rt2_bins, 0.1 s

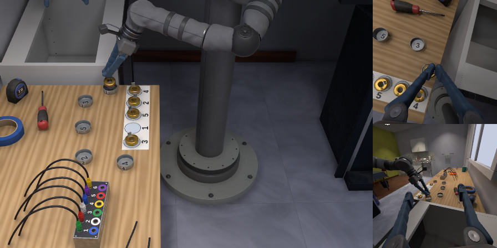R 471 -379 224, 55 83 -7, 84 -54 10, 124. L 557 -133 65, 35 -35 -87, -71 -71 0, 1. Camera 1475 758 983, -63 -39 -67, -55 83 4

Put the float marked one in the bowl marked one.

0 128 128 128 128 128 128 0 128 128 127 128 128 128 255
